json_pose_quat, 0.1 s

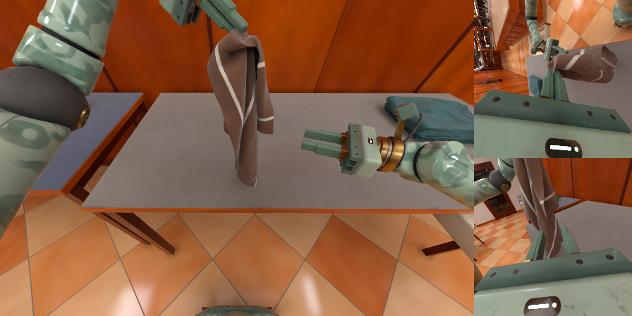R 486 -163 982, 41 91 -9, 91 -41 0, 33. L 535 -1 1172, -34 -74 -58, 24 53 -81, 2. Base. Head 0 48. Camera 215 0 1219, 67 0 -74, 0 -100 0
{"right": {"position": [0.486, -0.163, 0.982], "rotation": [0.367, -0.619, -0.400, -0.567], "gripper": 0.033}, "left": {"position": [0.535, -0.001, 1.172], "rotation": [0.099, -0.190, -0.869, 0.447], "gripper": 0.002}, "base": [0.000, 0.000, 0.000], "head": [-0.001, 0.835]}

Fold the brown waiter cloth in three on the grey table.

{"right": {"position": [0.488, -0.149, 0.988], "rotation": [0.372, -0.611, -0.400, -0.572]}, "left": {"position": [0.536, 0.000, 1.172], "rotation": [0.099, -0.191, -0.868, 0.447], "gripper": 0.000}}
